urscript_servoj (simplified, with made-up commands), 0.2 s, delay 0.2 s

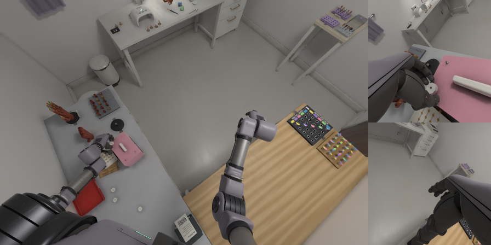R joints 20 -12 81 -12 -64 2, 597 -184 315, 0 0 -100, 100 0 0, 96, tips 15 -12 123, 26 105 124, 5 106 125, -16 106 122, -40 102 103. L joints -33 31 79 -11 -19 63, 234 533 134, -1 0 -100, -86 -51 0, 32, tips 15 -24 125, 23 -70 126, 5 -70 126, -11 -40 66, -27 -37 59. Torso joints 745. Base. Camera 212 21 1052, 34 14 -93, 38 -93 0
right: servoj([0.3448, -0.2037, 1.4105, -0.2163, -1.1135, 0.0361])
right: rq_move(0)
right: set_thumb([0.015, -0.012, 0.123])
right: set_index([0.026, 0.105, 0.124])
right: set_middle([0.005, 0.106, 0.125])
right: set_ring([-0.016, 0.106, 0.122])
right: set_little([-0.040, 0.102, 0.103])
left: servoj([-0.5696, 0.5363, 1.3719, -0.1899, -0.3307, 1.1014])
left: rq_move(171)
left: set_thumb([0.015, -0.024, 0.125])
left: set_index([0.023, -0.070, 0.126])
left: set_middle([0.005, -0.070, 0.126])
left: set_ring([-0.011, -0.040, 0.066])
left: set_little([-0.027, -0.037, 0.059])
set_torso([0.745])
set_base([0.000, 0.000, 0.0000])

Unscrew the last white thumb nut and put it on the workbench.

right: servoj([0.3444, -0.2044, 1.4104, -0.2176, -1.1126, 0.0363])
left: servoj([-0.5822, 0.5762, 1.3870, 0.0955, -0.2350, 0.7163])
left: rq_move(170)
left: set_index([0.023, -0.071, 0.126])
left: set_ring([-0.012, -0.041, 0.065])
left: set_little([-0.027, -0.038, 0.059])
set_base([0.000, 0.000, -0.0001])
